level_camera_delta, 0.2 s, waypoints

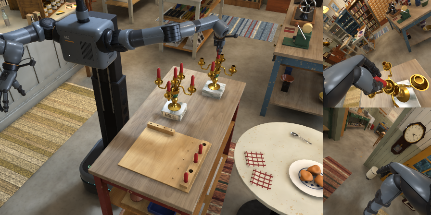R -648 782 1004, 0 100 0, -36 0 -93, 96, tips 17 -13 122, 29 106 123, 6 107 125, -18 107 121. L 365 880 1643, 0 100 -1, -13 -1 -99, 14, tips 17 -31 124, 25 -60 125, 6 -62 124, -14 -43 57. Base. Camera 1205, 0 63 78, 100 0 0

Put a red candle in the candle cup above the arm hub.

R500500500500500500500t500500500 L500497501500500500503t500501500i500499500m500499500r500500500 B500500500
